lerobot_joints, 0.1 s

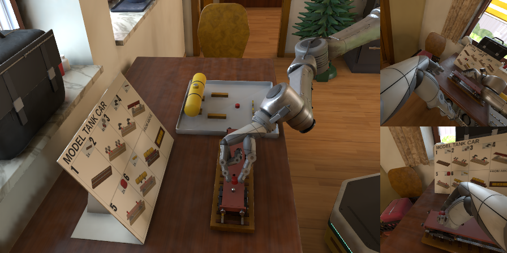R joints 78 11 -70 58 32 -49 117, 851 173 119, 26 62 -74, 93 -37 1, 5, tips 16 36 134, 17 65 135, 7 49 67, -11 46 61. L joints -52 101 55 135 72 -30 109, 532 351 291, 31 -76 -57, -88 -46 12, 104, tips 9 10 133, 25 -112 135, 6 -113 135, -11 -113 131. Torso joints 577. Base. Camera 1066 740 707, -15 -80 -58, -97 22 -5
{"right_j1.pos": 78.5, "right_j2.pos": 10.6, "right_j3.pos": -70.4, "right_j4.pos": 58.2, "right_j5.pos": 31.6, "right_j6.pos": -49.5, "right_j7.pos": 116.9, "right_grip.pos": 4, "right_thumb_x.pos": 16.3, "right_thumb_y.pos": 36.4, "right_thumb_z.pos": 133.7, "right_index_x.pos": 16.8, "right_index_y.pos": 65.2, "right_index_z.pos": 135.2, "right_middle_x.pos": 6.6, "right_middle_y.pos": 49.1, "right_middle_z.pos": 67.4, "right_ring_x.pos": -11.4, "right_ring_y.pos": 46.1, "right_ring_z.pos": 60.7, "left_j1.pos": -51.9, "left_j2.pos": 101.2, "left_j3.pos": 54.7, "left_j4.pos": 135.4, "left_j5.pos": 71.8, "left_j6.pos": -29.8, "left_j7.pos": 109.4, "left_grip.pos": 100, "left_thumb_x.pos": 8.8, "left_thumb_y.pos": 9.9, "left_thumb_z.pos": 133.1, "left_index_x.pos": 24.9, "left_index_y.pos": -112.5, "left_index_z.pos": 134.8, "left_middle_x.pos": 6.5, "left_middle_y.pos": -112.6, "left_middle_z.pos": 135.3, "left_ring_x.pos": -11.3, "left_ring_y.pos": -113.2, "left_ring_z.pos": 131.3, "t1.pos": 576.7, "forward.pos": 0.0, "left.pos": 0.0, "turn_left.pos": 0.0}

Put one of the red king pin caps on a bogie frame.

{"right_j1.pos": 78.4, "right_j2.pos": 8.8, "right_j3.pos": -70.6, "right_j4.pos": 55.2, "right_j5.pos": 30.7, "right_j6.pos": -48.0, "right_j7.pos": 117.2, "right_grip.pos": 0, "right_thumb_x.pos": 17.2, "right_thumb_y.pos": 48.9, "right_thumb_z.pos": 129.6, "right_index_x.pos": 18.7, "right_index_y.pos": 51.3, "right_index_z.pos": 130.3, "right_middle_x.pos": 6.6, "right_middle_y.pos": 49.1, "right_middle_z.pos": 67.4, "right_ring_x.pos": -11.4, "right_ring_y.pos": 46.2, "right_ring_z.pos": 60.6, "left_j1.pos": -51.9, "left_j2.pos": 101.2, "left_j3.pos": 54.6, "left_j4.pos": 135.4, "left_j5.pos": 71.8, "left_j6.pos": -29.8, "left_j7.pos": 109.5, "left_grip.pos": 100, "left_thumb_x.pos": 8.8, "left_thumb_y.pos": 9.9, "left_thumb_z.pos": 133.1, "left_index_x.pos": 24.9, "left_index_y.pos": -112.5, "left_index_z.pos": 134.8, "left_middle_x.pos": 6.5, "left_middle_y.pos": -112.6, "left_middle_z.pos": 135.3, "left_ring_x.pos": -11.3, "left_ring_y.pos": -113.2, "left_ring_z.pos": 131.3, "t1.pos": 576.7, "forward.pos": 0.0, "left.pos": 0.2, "turn_left.pos": 0.0}
